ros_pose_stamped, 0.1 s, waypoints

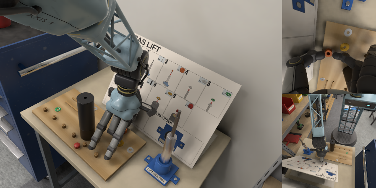R 779 -157 786, 0 1 -100, -97 -23 0, 20, tips 0 -23 158, 30 123 158, 0 20 160, -30 125 156. Camera 414 -522 1393, 58 49 -65, 71 -69 11
pose: {position: {x: 0.7790, y: -0.1569, z: 0.7860}, orientation: {x: -0.784, y: 0.620, z: 0.002, w: 0.003}}
gripper: {position: 0.0203}
thumb: {thumb_x: 0.0000, thumb_y: -0.0233, thumb_z: 0.1581}
index: {index_x: 0.0303, index_y: 0.1234, index_z: 0.1582}
middle: {middle_x: 0.0000, middle_y: 0.0202, middle_z: 0.1598}
ring: {ring_x: -0.0303, ring_y: 0.1252, ring_z: 0.1564}

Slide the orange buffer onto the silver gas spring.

pose: {position: {x: 0.7789, y: -0.1568, z: 0.7864}, orientation: {x: -0.787, y: 0.617, z: 0.001, w: 0.003}}
gripper: {position: 0.0017}
thumb: {thumb_x: 0.0000, thumb_y: -0.0223, thumb_z: 0.1574}
index: {index_x: 0.0303, index_y: 0.1240, index_z: 0.1571}
middle: {middle_x: 0.0000, middle_y: 0.0170, middle_z: 0.1600}
ring: {ring_x: -0.0303, ring_y: 0.1251, ring_z: 0.1565}
